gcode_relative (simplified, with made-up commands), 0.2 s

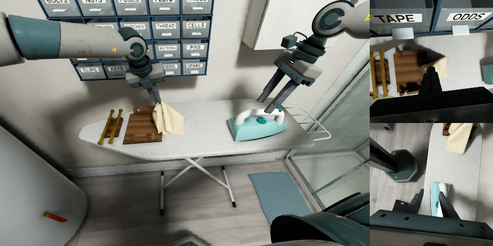R 447 -427 1098, 6 26 -96, 97 -23 0, 50. L 669 -73 1040, 22 -20 -95, -19 -97 16, 2. Base. Camera 133 -27 1423, 68 -21 -71, -30 -95 0

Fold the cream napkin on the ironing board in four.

T2 G91 G1 X0.0 Y0.0 Z0.0 A0.0 B0.0 C0.0 S3.1
